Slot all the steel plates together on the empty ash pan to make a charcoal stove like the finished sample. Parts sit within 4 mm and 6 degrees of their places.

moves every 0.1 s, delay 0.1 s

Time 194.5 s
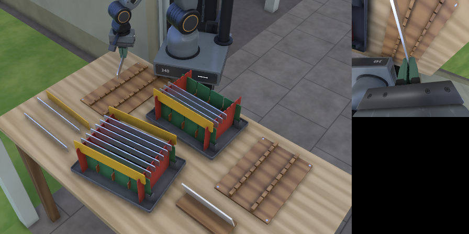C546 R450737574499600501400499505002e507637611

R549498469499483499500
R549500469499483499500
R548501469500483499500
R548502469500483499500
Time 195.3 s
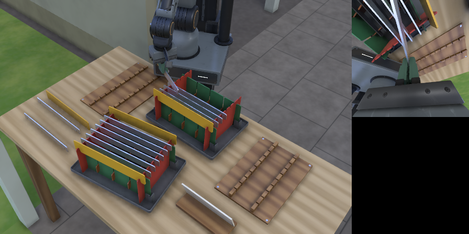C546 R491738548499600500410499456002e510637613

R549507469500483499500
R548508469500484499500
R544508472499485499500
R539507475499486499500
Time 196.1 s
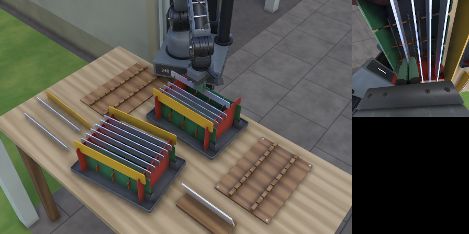C546 R525743527500600500434500424002e514640592

hold
R500499500
hold
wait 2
R499503501
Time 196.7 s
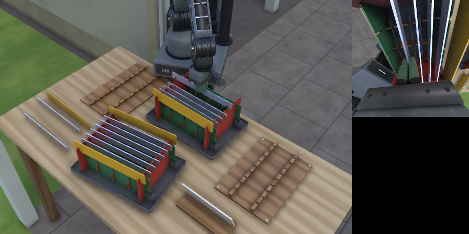C546 R526743527500600500435500424002e514640591

R499507502
R499509502
R500510501
R500511500
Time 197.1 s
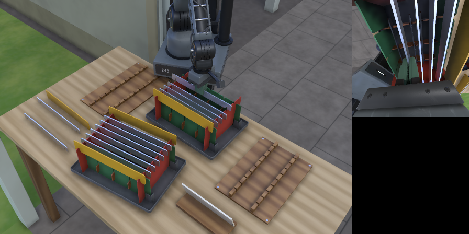C546 R525746527500600500435500424002e514641590

R500512500
R500512500
R500511500499501499513
R500507501
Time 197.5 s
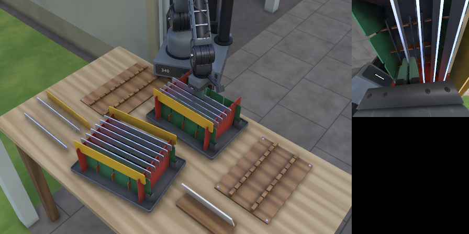C546 R525752527500600500435500424002e515642586

hold
R500500500500499500500
hold
hold
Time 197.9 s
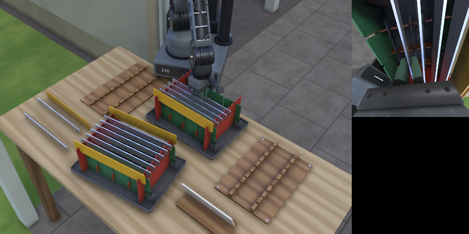C546 R525753527500600500435500424015e515643585

hold
hold
R500490500
R498480500500500500521
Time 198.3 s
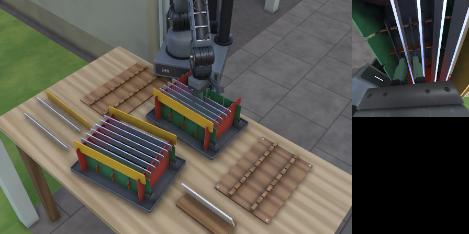C546 R525753527500600500435500424015e515643585

R489473501
R478471502501500501500
R464475503
R453483505501500502500
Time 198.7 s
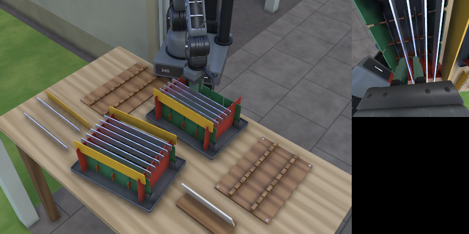C546 R519741528500600500435500424020e512640593

R447490506502500502500
R445494506502500502500
R445497505502500502500
R444499506502500503500
